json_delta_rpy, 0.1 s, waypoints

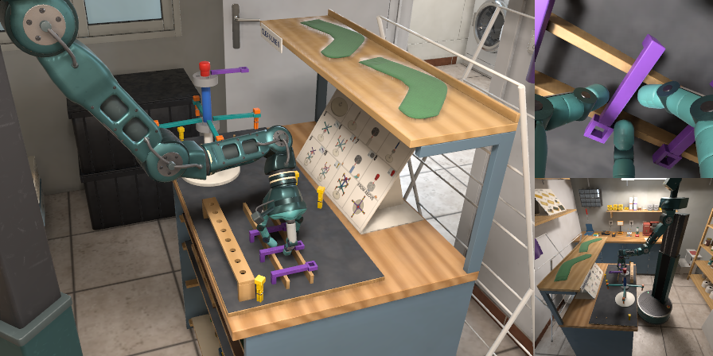R 403 -288 51, 0 0 -100, 69 72 1, 30, tips 0 -23 152, 20 11 152, -20 12 152. Base. Camera -533 -722 834, 77 39 -51, 46 -89 1

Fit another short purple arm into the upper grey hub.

{"arm": {"position": {"x": -0.3, "y": -0.1, "z": -1.7}, "rotation": {"roll": -0.4, "pitch": 0.0, "yaw": -0.5}, "index": {"index_x": -0.1, "index_y": 0.4, "index_z": 0.0}, "middle": {"middle_x": 0.1, "middle_y": 0.4, "middle_z": 0.0}}}
